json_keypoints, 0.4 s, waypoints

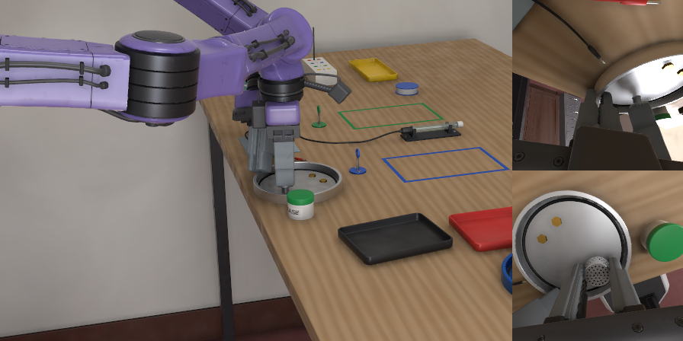R 574 -8 36, 0 0 -100, -27 -96 0, 29. L 554 66 25, -25 -50 -83, 62 -74 26, 7. Camera 240 -1170 534, 22 90 -38, 97 -26 -4
{"right": {"points": [573.9, -7.6, 156.1, 580.4, 15.9, 36.1, 566.9, -31.2, 36.1]}, "left": {"points": [584.1, 125.2, 125.0, 562.3, 55.7, 28.7, 545.8, 75.5, 21.9]}}

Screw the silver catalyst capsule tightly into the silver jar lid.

{"right": {"points": [574.0, -7.9, 156.0, 596.4, -1.0, 36.0, 551.3, -14.5, 36.0]}, "left": {"points": [584.1, 125.3, 124.4, 562.6, 55.6, 28.2, 545.7, 75.9, 21.2]}}
